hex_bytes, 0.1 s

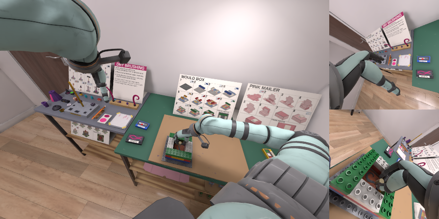R 113 532 322, 0 100 0, -97 0 26, 14, tips 14 25 104, 19 52 105, 3 52 105. L -187 204 302, 0 100 0, 52 0 -86, 81, tips 13 10 103, 18 -89 104, 3 -90 105. Base. Camera 600, 3 67 74, 100 -5 0

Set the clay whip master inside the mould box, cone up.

7FE7FF798800800800CAB800800800800800800800800800800800800800800800000800800800800800800800800800800800800
